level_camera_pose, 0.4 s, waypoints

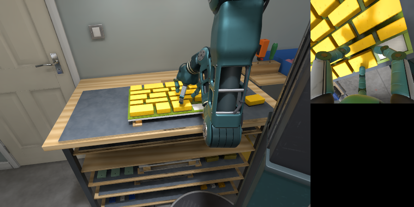R 113 420 689, -10 97 21, 60 22 -77, 69, tips 0 -43 153, 36 21 153, -37 21 152. Base. Camera 1404, -3 55 83, 100 5 0
R528605422490597521560522423069t500500500i500500500m500500500 B500500500

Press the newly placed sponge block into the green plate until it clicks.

R528607425492597523560523424069t500501500
